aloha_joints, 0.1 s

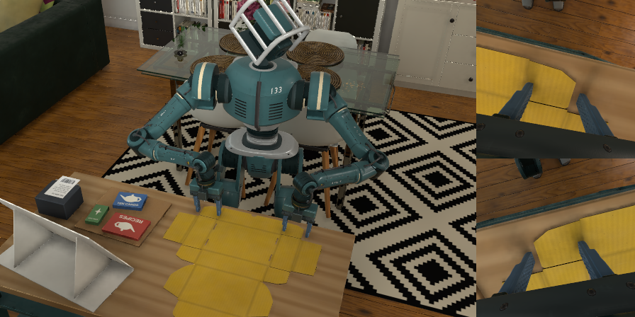R joints 51 40 -66 116 62 -96 76, 380 -137 14, 2 5 -100, 16 99 6, 70. L joints 51 43 -61 105 66 -95 45, 430 183 15, -1 -6 -100, 16 99 -6, 70. Torso joints 421. Base. Camera 1766 191 1252, -81 -13 -58, -17 99 1
[0.890, 0.743, -1.065, 1.839, 1.146, -1.654, 0.786, 0.63, 0.883, 0.705, -1.160, 2.029, 1.086, -1.667, 1.335, 0.63, 0.421, 0.000, 0.000, 0.000]

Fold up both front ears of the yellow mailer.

[0.880, 0.737, -1.066, 1.833, 1.150, -1.642, 0.787, 0.63, 0.877, 0.700, -1.161, 2.021, 1.083, -1.654, 1.333, 0.64, 0.419, 0.000, 0.000, 0.000]
